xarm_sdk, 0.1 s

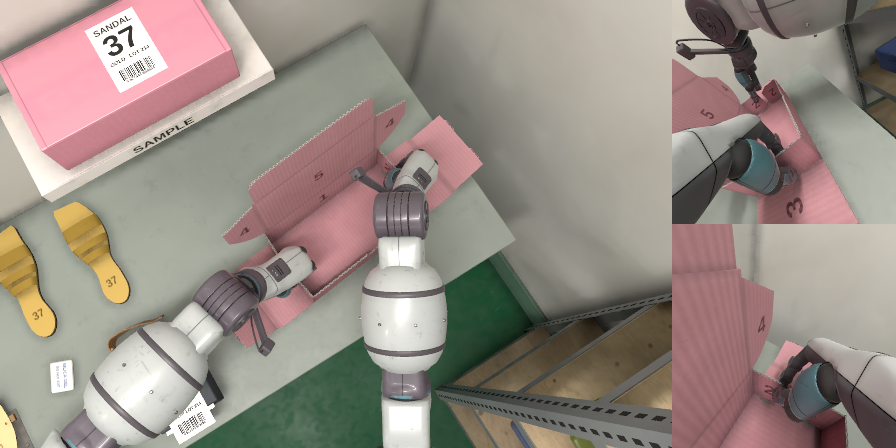R 666 -671 64, 27 13 -95, 25 -97 -6, 0, tips 34 60 148, 32 77 153, 8 44 90. L 596 -387 40, 8 1 -100, -22 97 -1, 0, tips 33 -53 153, 31 -70 151, 8 -44 90. Base. Camera 392 -375 1245, 21 -12 -97, -49 -87 0
right.set_servo_cartesian([665.7, -670.9, 63.8, -176.3, -17.2, 13.5])
right.set_gripper_position(0)
right.move_thumb(34.2, 60.1, 147.9)
right.move_index(31.6, 76.7, 152.5)
right.move_middle(7.8, 44.5, 90.1)
left.set_servo_cartesian([596.0, -387.4, 40.1, -179.5, 4.9, -167.0])
left.set_gripper_position(0)
left.move_thumb(33.4, -53.1, 152.8)
left.move_index(31.3, -70.0, 150.6)
left.move_middle(7.7, -43.9, 89.7)
base.move(0.0, 0.0, 0.0)

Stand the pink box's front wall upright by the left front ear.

right.set_servo_cartesian([663.6, -670.6, 47.4, -175.7, -22.4, 13.8])
right.move_thumb(35.5, 87.2, 131.7)
right.move_index(30.0, 51.6, 141.7)
right.move_middle(7.8, 44.5, 90.3)
left.set_servo_cartesian([598.1, -387.5, 34.2, -179.8, 4.7, -166.9])
left.move_thumb(44.4, -76.1, 141.7)
left.move_index(29.4, -50.9, 141.3)
left.move_middle(7.7, -41.4, 89.3)
base.move(-0.1, 0.0, 0.0)
